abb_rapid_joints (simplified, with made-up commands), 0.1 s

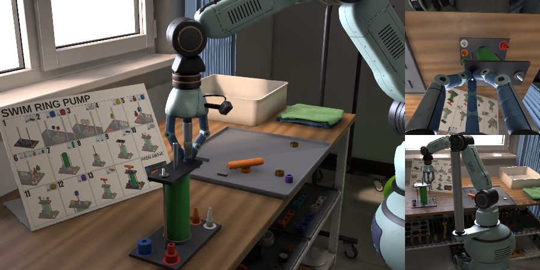R joints -30 20 85 -6 65 -19, 452 251 194, 0 1 -100, 63 78 0, 5, tips 0 -10 145, 10 5 146, -10 5 145. Torso joints 144. Base. Camera 119 1156 565, 30 -90 -32, -95 -31 0
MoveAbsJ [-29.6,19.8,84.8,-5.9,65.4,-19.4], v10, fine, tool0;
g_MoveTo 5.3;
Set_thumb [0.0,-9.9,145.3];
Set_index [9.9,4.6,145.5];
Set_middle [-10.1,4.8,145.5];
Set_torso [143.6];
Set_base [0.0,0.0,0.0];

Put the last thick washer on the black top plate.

MoveAbsJ [-29.6,19.8,84.7,-5.9,65.4,-19.4], v10, fine, tool0;
g_MoveTo 15.1;
Set_thumb [0.0,-19.9,146.3];
Set_index [16.9,9.6,146.5];
Set_middle [-16.1,9.8,146.5];
Set_base [0.0,-0.1,0.0];
